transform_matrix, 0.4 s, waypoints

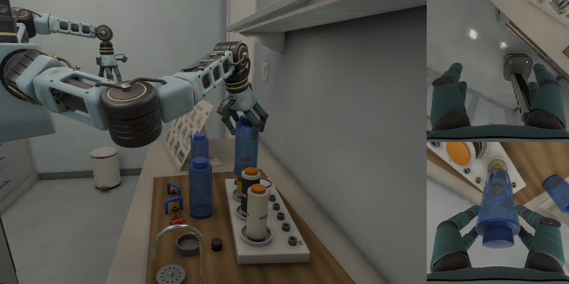R 527 -433 257, 39 6 -92, -15 99 0, 54, tips 19 -35 130, 19 36 131, -19 35 131, -19 -35 131. L 447 319 325, 0 0 -100, 0 -100 0, 112, tips 19 66 131, 19 -66 131, -19 -66 131, -19 66 131. Base. Camera -50 -930 470, 63 71 -32, 74 -67 0
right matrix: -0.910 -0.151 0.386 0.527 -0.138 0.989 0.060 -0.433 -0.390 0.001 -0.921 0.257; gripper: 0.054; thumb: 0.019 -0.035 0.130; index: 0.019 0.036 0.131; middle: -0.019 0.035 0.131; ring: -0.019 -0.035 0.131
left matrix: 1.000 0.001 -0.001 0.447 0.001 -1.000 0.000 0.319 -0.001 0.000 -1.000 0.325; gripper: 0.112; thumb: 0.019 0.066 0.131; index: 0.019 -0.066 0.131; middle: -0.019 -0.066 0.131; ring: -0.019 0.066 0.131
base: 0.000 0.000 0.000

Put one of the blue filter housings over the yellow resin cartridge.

right matrix: -0.910 -0.150 0.386 0.527 -0.138 0.989 0.060 -0.433 -0.390 0.001 -0.921 0.193; gripper: 0.039; thumb: 0.019 -0.014 0.126; index: 0.019 0.004 0.122; middle: -0.019 0.003 0.122; ring: -0.019 -0.004 0.122
left matrix: 1.000 0.001 -0.001 0.447 0.001 -1.000 -0.001 0.319 -0.001 0.001 -1.000 0.325
